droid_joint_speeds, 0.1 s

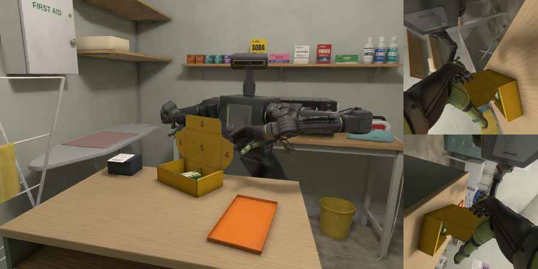R joints 55 65 -47 130 118 -47 -106, 380 -83 163, 64 60 -48, -69 72 -2, 96, tips 17 -31 114, 21 92 127, 4 87 125, -12 86 123, -30 94 107. L joints 47 94 -48 130 149 -43 -140, 363 196 158, 72 -51 -47, 58 81 2, 95, tips 17 30 115, 21 -80 125, 4 -80 126, -13 -81 121, -28 -84 109. Torso joints 365. Base. Camera 1188 862 445, -68 -70 -21, -72 69 1

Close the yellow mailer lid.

[0.16, -0.28, -0.17, 0.00, -0.35, 0.05, 0.35, 0.00, 0.010, -0.009, 0.001, 0.000, 0.000, 0.000, 0.000, -0.019, 0.010, 0.001, -0.007, -0.009, -0.001, -0.011, -0.001, 0.01, -0.26, 0.13, 0.10, -0.41, 0.12, 0.50, 0.01, 0.000, 0.000, 0.000, 0.000, 0.000, 0.000, 0.000, 0.000, 0.000, 0.000, 0.000, 0.000, 0.000, 0.000, 0.000, 0.000, 0.000, 0.000, 0.00]
